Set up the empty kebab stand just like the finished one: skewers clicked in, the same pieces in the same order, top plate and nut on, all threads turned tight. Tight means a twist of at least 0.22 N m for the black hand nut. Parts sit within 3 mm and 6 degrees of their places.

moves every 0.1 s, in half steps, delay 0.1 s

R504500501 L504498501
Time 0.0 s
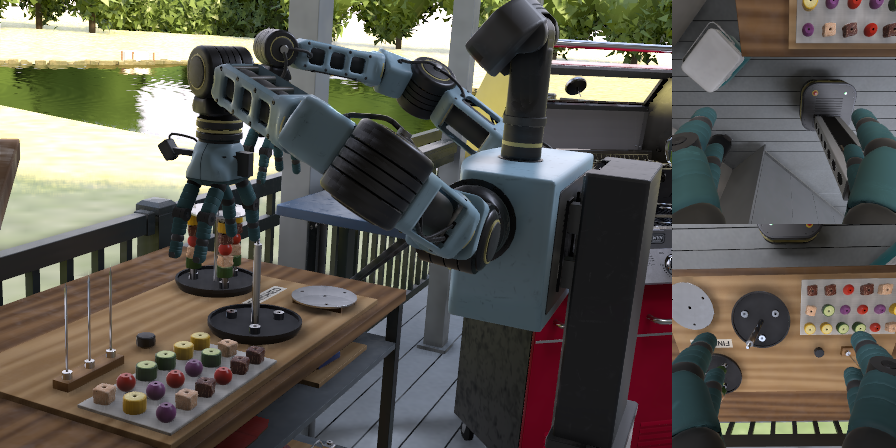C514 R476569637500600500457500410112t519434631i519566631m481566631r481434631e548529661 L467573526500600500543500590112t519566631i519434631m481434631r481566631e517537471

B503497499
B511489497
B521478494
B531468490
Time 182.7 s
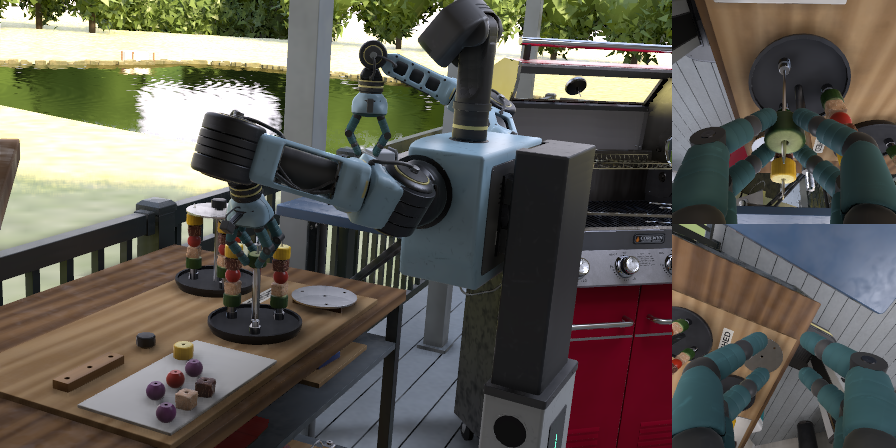C514 R525573752500600500600500498027t519478631i519522631m481522631r481478631e594548743 L471615646515594531409500542013t519515630i519486630m481484630r481517631e467547555

L502616498i500502499m500504498r500495498
L502600498t500499500i500501500m500501500r500498500
L502580498t500501500i500499500m500499500r500501500
L502550498t500504500i500497500m500497500r500503500
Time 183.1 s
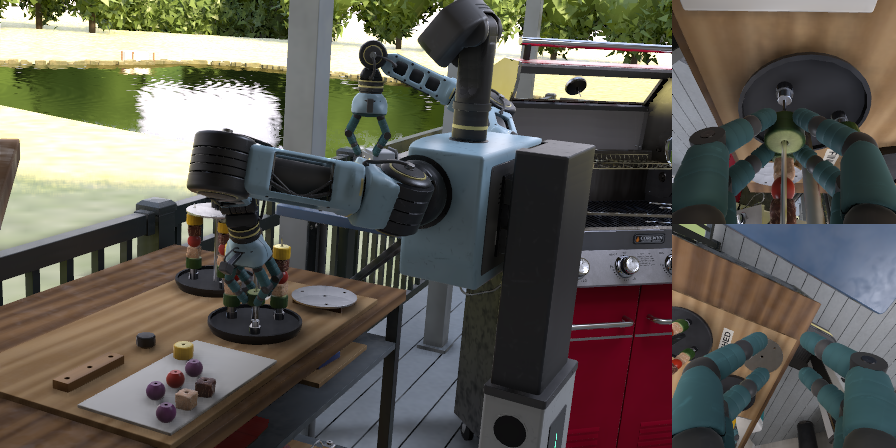C514 R525573752500600500600500498027t519478631i519522631m481522631r481478631e595548743 L471633646515594530409501542013t519515630i519486630m481483630r481517631e465554558

L502526498t500505500i500496500m500496500r500504500
Lm500497500
hold
Li500498500m500501500
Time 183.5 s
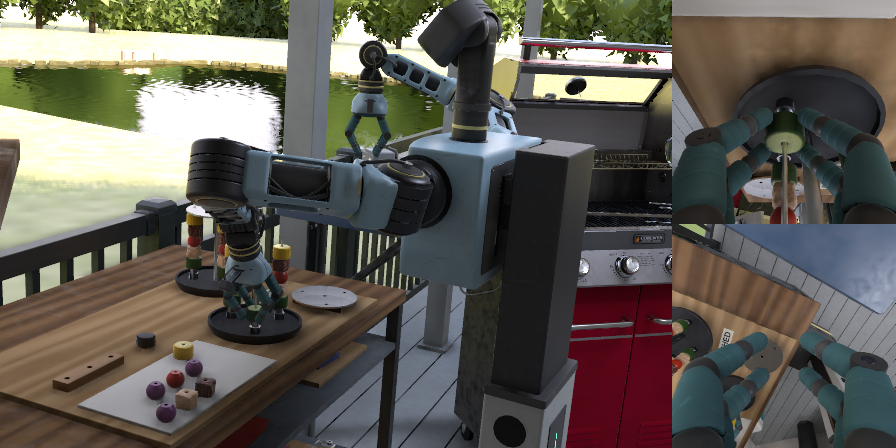C514 R525573752500600500600500498027t519478631i519522631m481522631r481478631e595548743 L471640646515594531409500542021t519520631i519482631m481480631r481521631e464557560

Lt500501500i500497500m500499500
L500484498
L500456498e505478495
L493438481
L481438449
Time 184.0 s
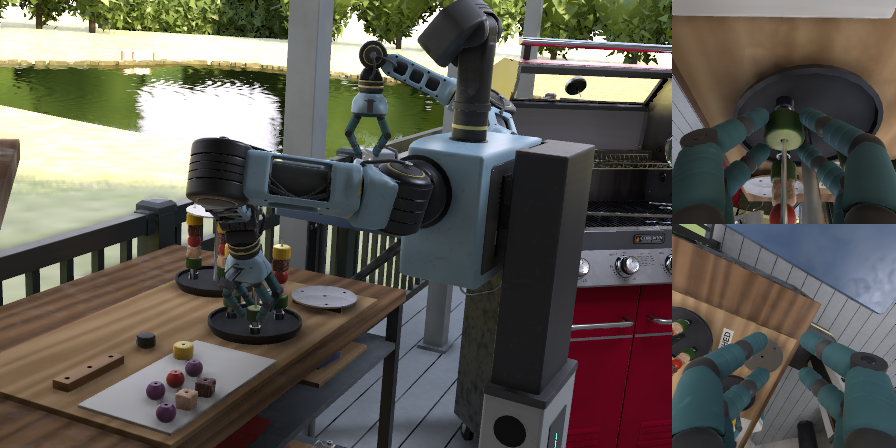C514 R525573752500600500600500498027t519478631i519522631m481522631r481478631e595548743 L471638646514594531409500542026t519521631i519479631m481479631r481521631e464556559

L468456412500498500500t500499500i500502500m500502500r500497499
L462476385500492500500t500496499i500507498m500507498r500492498
L465492369500484498500t500499500i500502500m500502500r500498500
L470504360498476498500t500496500i500506499m500506499r500494499
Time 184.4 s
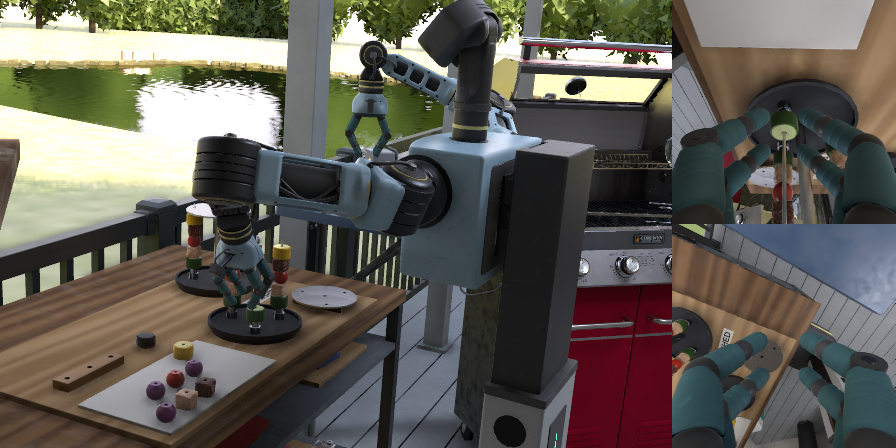C514 R525573752500600499600500498027t519478631i519522631m481522631r481478631e595548743 L466630636513594531409499541023t519520630i519481630m481481630r481519630e469554546

L475510357498472500500t500500501i500500501m500500501r500500501
L477512357498468500500t500496499i500506499m500506499r500494499
L477512357498468500500t500502500i500497501m500497501r500504501
L477512357498468500500r500504501
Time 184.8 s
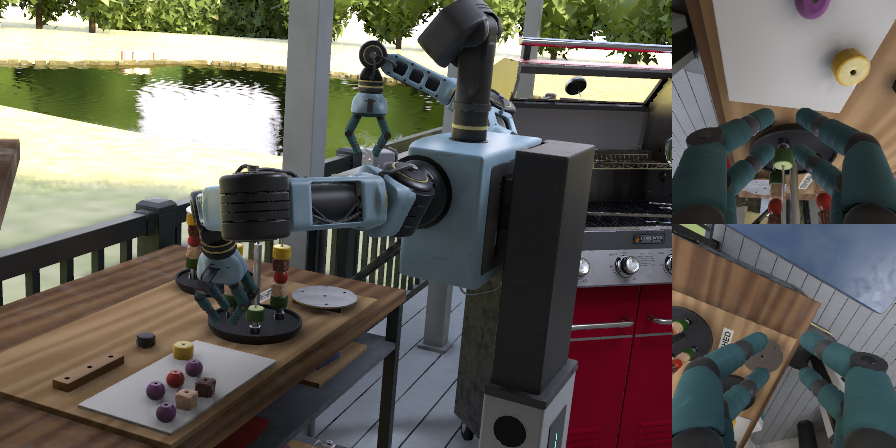C514 R525573752500600500600500498027t519478631i519522631m481522631r481478631e594548743 L461630613509594533404500527017t519517631i519485630m481484630r481515630e482562525

L477512357498468500500
L477512355498468500500
L477512357498468500500
L478512359498470500500i500499500
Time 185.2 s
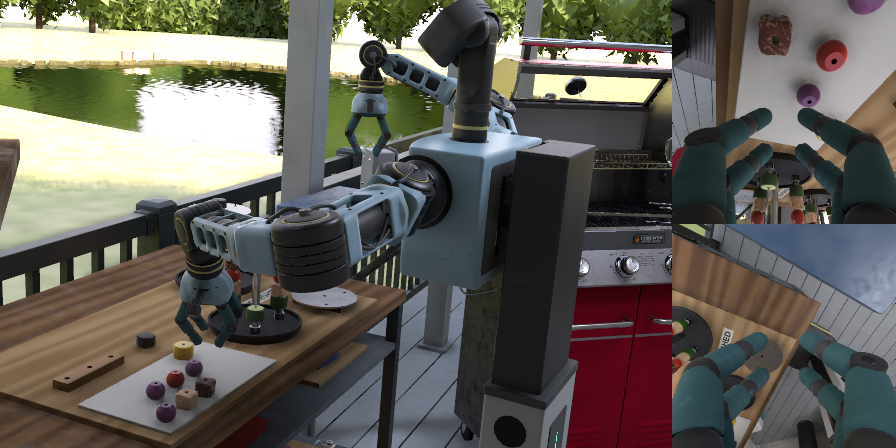C514 R525573752500600500600500498027t519478631i519522631m481522631r481478631e594548743 L456632591503594535400500509021t519519630i519482631m481482631r481518631e502572512

L482512374498472500500e582526482
L485510397498476500500e562520489
L490506428498484500500e537514495
hold
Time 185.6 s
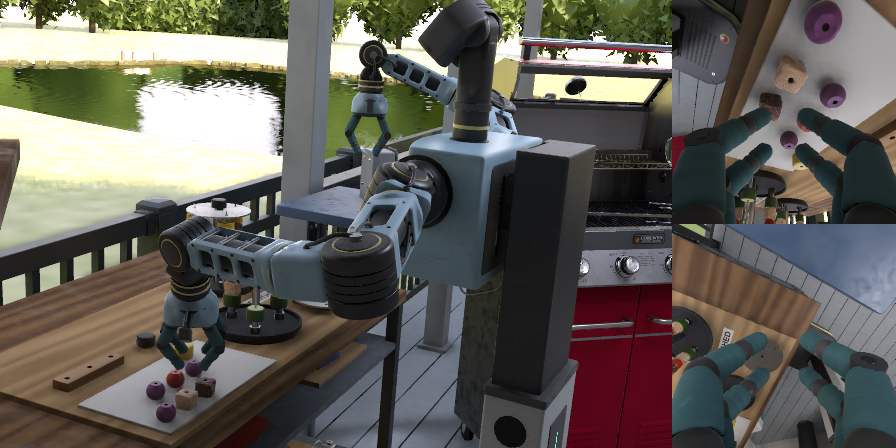C514 R525573752500600500600500498027t519478631i519522631m481522631r481478631e594548743 L453634570498594535400500494022t519519631i519481631m481481631r481519631e516577507

hold
L501500494
hold
L502500498
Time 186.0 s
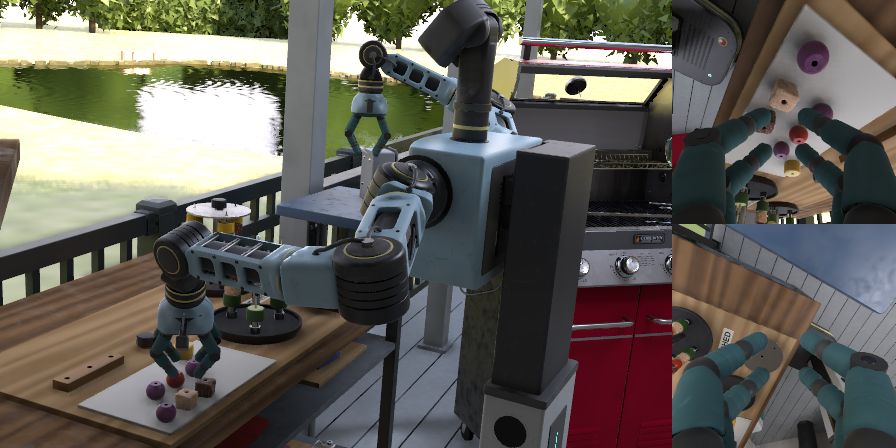C514 R525573752500600500600500498027t519478631i519522631m481522631r481478631e594548743 L451634565497594534401500490022t519519631i519481631m481481631r481519631e519577507

L502502500
L502518500500496500500
L502536498500494500500
L503552496500494500500
L503560496500494500500t500496501i500505500m500505500r500495500
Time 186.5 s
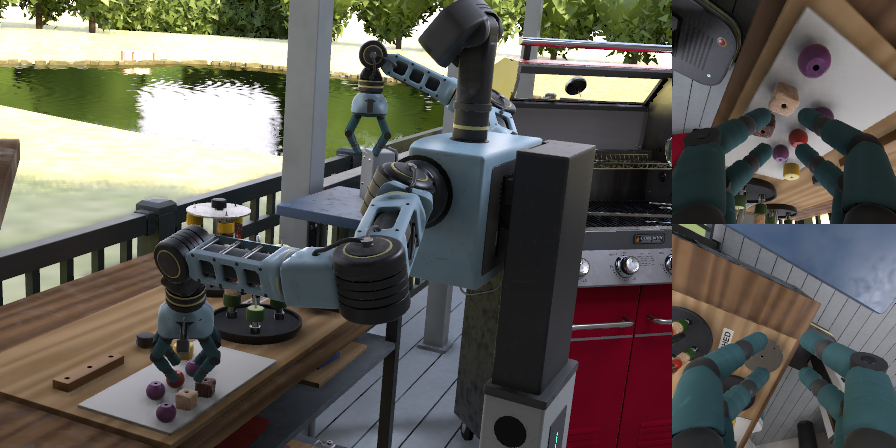C514 R525573752500600500600500498027t519478631i519522631m481522631r481478631e594548743 L451637565496594534401500488022t519519631i519481631m481481631r481519631e519577507

L502556498
L502548498t500496500r500495500
L502530498t500494500i500505500m500505500r500495500
L502516498500500502500t500494500i500505500m500505500r500495500
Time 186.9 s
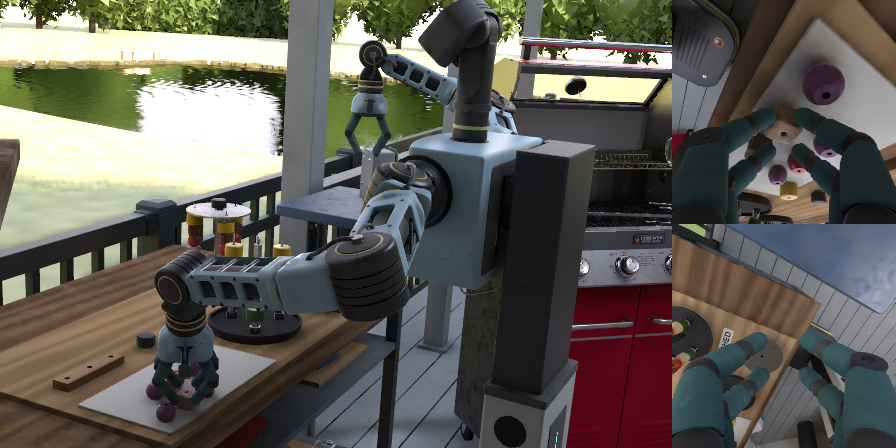C514 R525573752500600500600500498027t519478631i519522631m481522631r481478631e594548743 L452646565496594534401501486014t519516631i519485631m481485631r481514631e517576507

Lt500495500i500499500m500499500r500500499
Lt500499499i500502499m500502499r500497499
Lt500496498i500508497m500507497r500492497
Lt500493497i500513495m500513495r500487495
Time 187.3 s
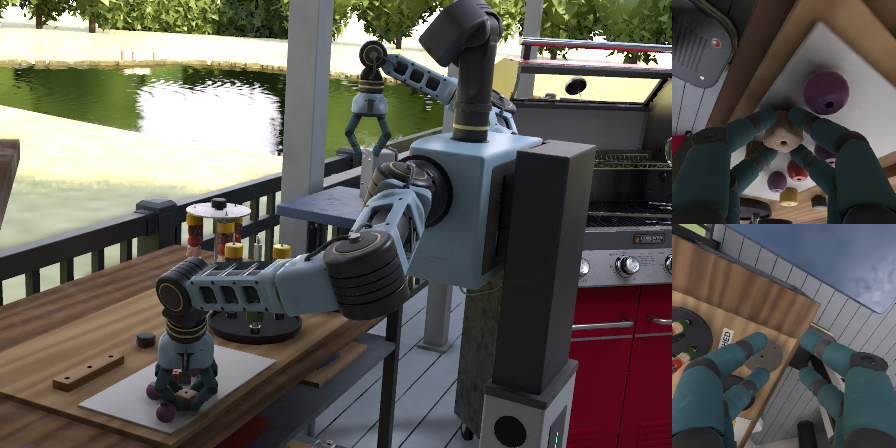C514 R525573752500600500600500498027t519478631i519522631m481522631r481478631e594548743 L452648565495594534401500486009t519511631i519486631m481487631r481513631e517576507

L502484500
L502458500t499495498i500510496m500510496r500490496
L504428513i500508497m500508497r500491497
L509410532500498500500t499496498m500507497r500492497e502500500
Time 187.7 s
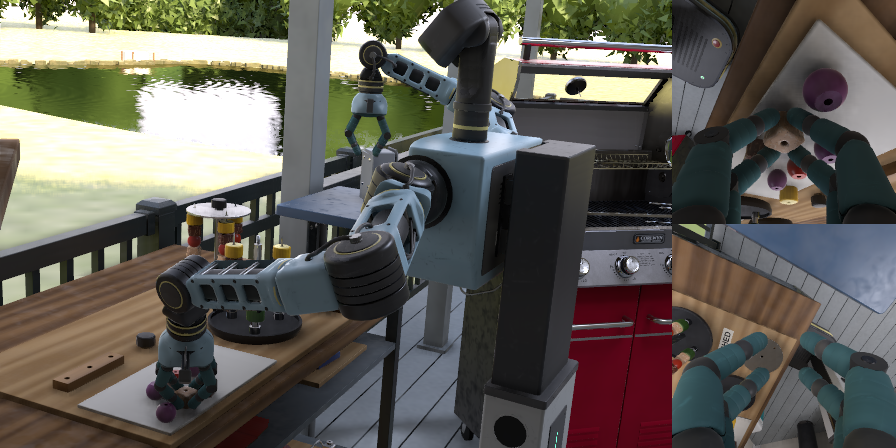C514 R525573752500600500600500498027t519478631i519522631m481522631r481478631e594548743 L451646565495594534401500486005t519510631i519489630m481489630r481511631e518576507

L515404561500496500500i500507497e488500502
L521412588500494500500e469496506
L527420607500492500500t500497499m500506498e448488510
L529426618500490500500i500506498r500493498e431480516
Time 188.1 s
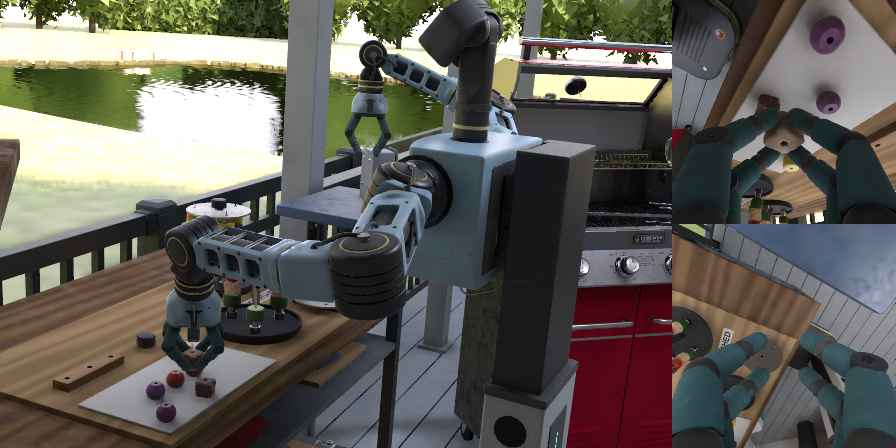C514 R525573752500600500600500498027t519478631i519522631m481522631r481478631e594548743 L453632573494594534401500484006t519510630i519489630m481489630r481511631e517576507

L531428620500490498500
L531428622502490498500
L532428622502492498500r500493497
L531428622502492500500
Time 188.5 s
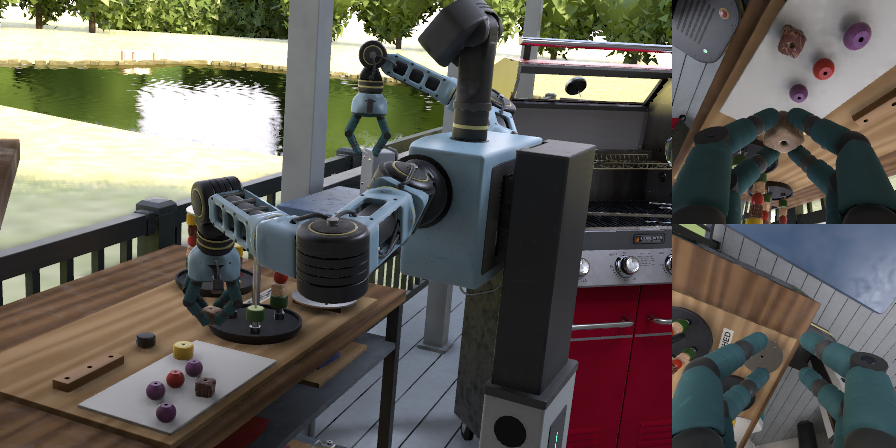C514 R525573752500600500600500498027t519478631i519522631m481522631r481478631e594548743 L458620592493594532402500478006t519510631i519488631m481489631r481511631e504572510

L531428622502492500500
L532428622502490500500
L532432624502490500500
L534440628502490500500e410418604
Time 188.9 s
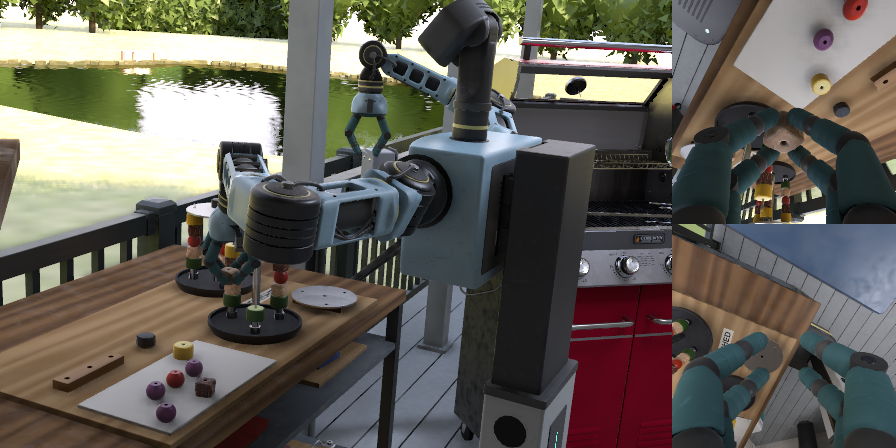C514 R525573752500600500600500498027t519478631i519522631m481522631r481478631e594548743 L463608612491594532404500473006t519510631i519488631m481489631r481511631e487562520

L533454630
L531468632
L529482620
L524494599
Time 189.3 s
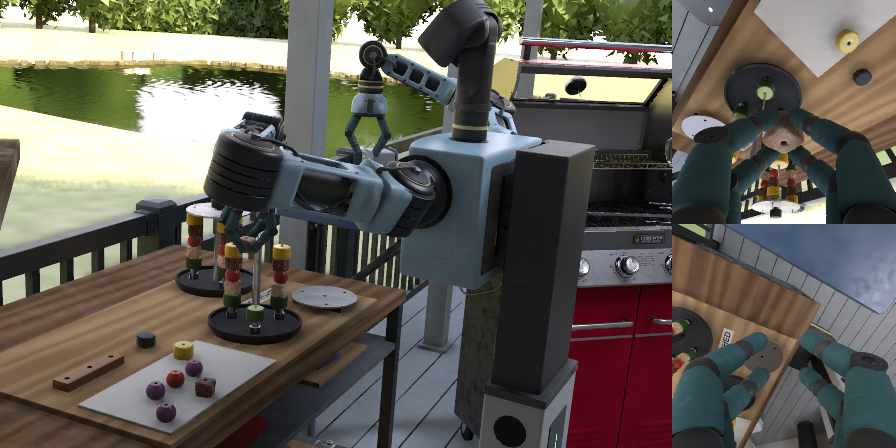C514 R525573752500600500600500498027t519478631i519522631m481522631r481478631e594548743 L468600632489594531405499469006t519510631i519488631m481489631r481511631e474549539

L518500567
L511500536
hold
hold
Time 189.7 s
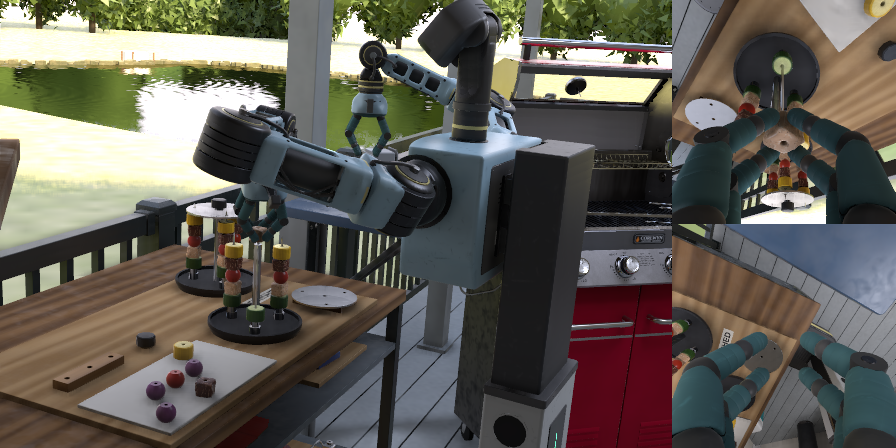C514 R525573752500600500600500498027t519478631i519522631m481522631r481478631e594548743 L471599646489594531405499469006t519510631i519488631m481489631r481511631e469545552

L500500498
hold
hold
L500504498
L500510498
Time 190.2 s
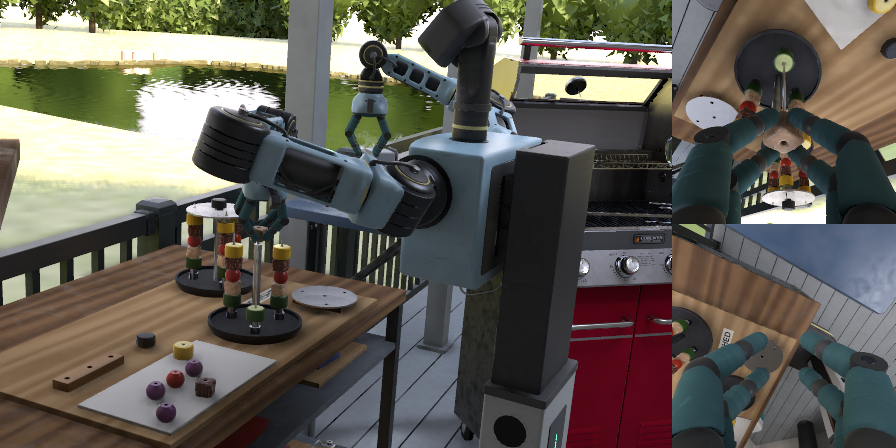C514 R525573752500600500600500498027t519478631i519522631m481522631r481478631e595548743 L471599647489594532405500469006t519510631i519488631m481489631r481511631e468545553

L500524498
L500538498
L500558498
L502576498
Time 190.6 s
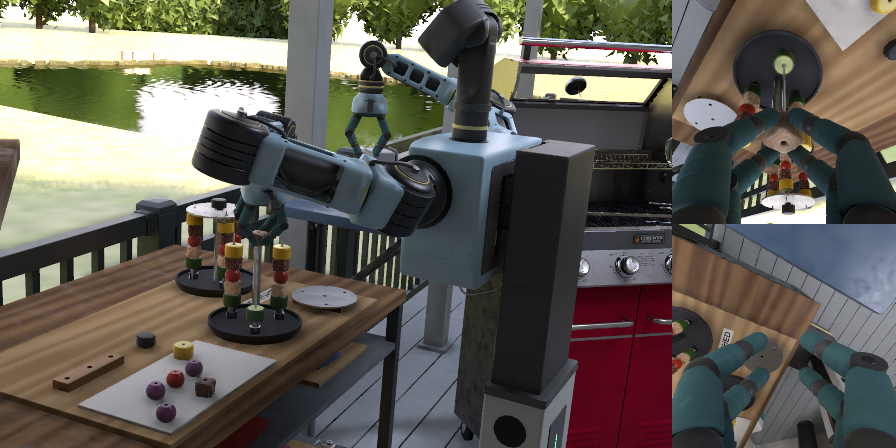C514 R525573752500600500600500498027t519478631i519522631m481522631r481478631e594548743 L471603647489594532405500469006t519510631i519488631m481489631r481511631e468546553

L502590498e488528510
L502598498e488528514
L502600498
L502598498t500498499i500505498m500505498r500495498
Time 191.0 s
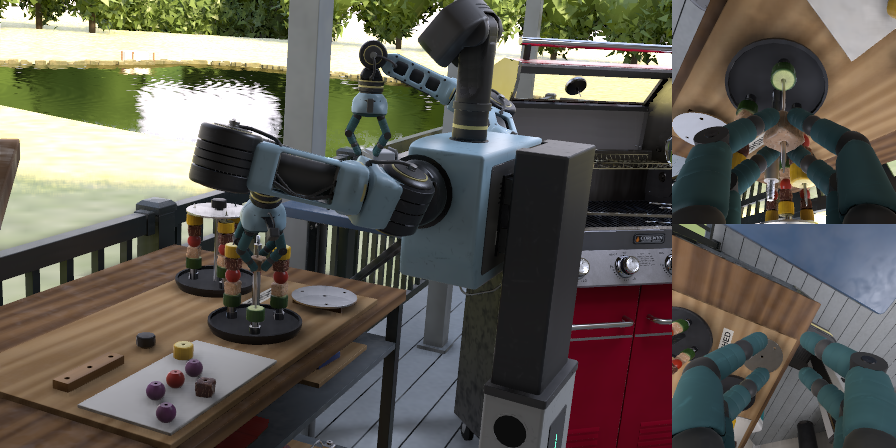C514 R525573752500600500600500498027t519478631i519522631m481522631r481478631e595548743 L471616647489594532405500469006t519510631i519488631m481489631r481511631e466550555

L501586496t500499499i500502499m500502499r500498499
L501568496t500501500i500499500m500499500r500501500
L502540498t500503500i500497500m500497500r500503500
L502520498t500505500i500495500m500495500r500505500
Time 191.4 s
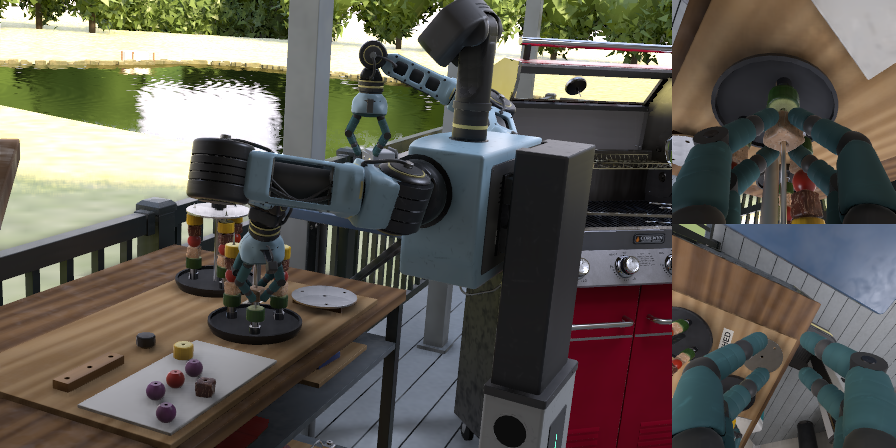C514 R525573752500600500600500498027t519478631i519522631m481522631r481478631e595548743 L471631647489594532405500469008t519511630i519488631m481488631r481512631e464556557

hold
Li500498500
Lt500502500i500499500
Lr500501500
